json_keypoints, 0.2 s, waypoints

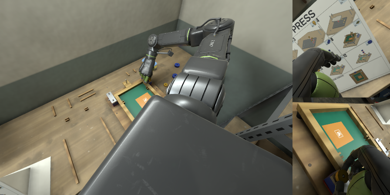R 298 -460 859, 0 -1 -100, -11 99 -1, 8, tips 17 30 106, 18 63 107, 6 43 69, -10 40 61, -21 40 55. L 330 356 969, -1 0 -100, -91 42 0, 96, tips 15 12 123, 21 -106 124, 4 -106 125, -13 -107 122, -28 -104 102. Base. Head -57 57. Camera 58 -60 1383, 29 -45 -84, -84 -54 0
{"right": {"points": [297.9, -459.4, 978.8, 299.3, -474.2, 858.9, 296.1, -446.3, 858.7], "thumb": [17.0, 30.1, 105.6], "index": [17.9, 62.7, 106.7], "middle": [6.5, 43.5, 68.8], "ring": [-9.7, 39.8, 61.1], "little": [-20.8, 40.0, 55.3]}, "left": {"points": [331.2, 356.9, 1089.1, 277.8, 380.6, 969.3, 383.1, 331.9, 968.9], "thumb": [15.0, 12.0, 123.1], "index": [21.1, -105.7, 124.2], "middle": [4.0, -106.2, 125.3], "ring": [-12.6, -106.9, 121.5], "little": [-28.2, -104.4, 102.2]}, "base": [0.0, 0.0, 0.000], "head": [-0.999, 1.001]}

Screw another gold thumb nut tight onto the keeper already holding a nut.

{"right": {"points": [298.1, -459.2, 979.1, 297.1, -469.7, 859.1, 298.3, -449.7, 859.0], "thumb": [21.2, 55.1, 91.4], "index": [23.8, 38.3, 90.7], "middle": [6.5, 43.5, 65.8], "ring": [-9.7, 39.8, 59.1], "little": [-20.8, 40.0, 53.3]}, "left": {"points": [332.0, 357.8, 1089.2, 278.2, 381.0, 969.4, 383.5, 332.4, 968.9]}, "base": [0.3, 0.1, 0.000], "head": [-0.999, 0.999]}
